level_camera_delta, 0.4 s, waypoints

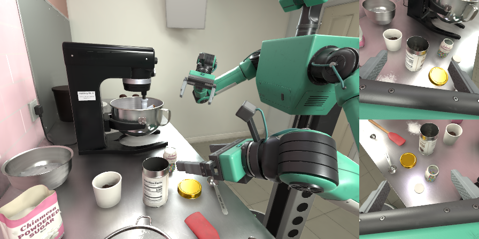R 76 160 738, -24 68 -69, -97 -16 18, 110. L 58 218 367, -65 39 65, 71 0 71, 110. Camera 454, 2 33 94, 100 -5 0

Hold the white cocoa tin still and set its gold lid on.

R508616394514538483500 L450636547513501512500
